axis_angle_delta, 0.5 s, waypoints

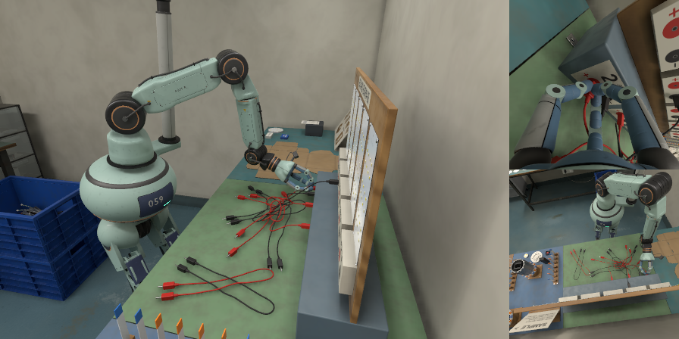R 476 394 52, 90 18 -39, 36 -82 45, 2, tips 0 -11 145, 2 2 141, -10 10 146. Base. Camera 860 -543 556, -52 75 -40, 82 57 -1

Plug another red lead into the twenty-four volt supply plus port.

position: -0.2 -0.1 -0.2; rotation: 0.50 0.62 0.60 0.1; gripper: 1.8; thumb: 0.0 2.2 -1.4; index: -1.9 -1.2 -1.6; middle: 2.9 -2.0 -2.4
base: 0.0 0.0 0.0
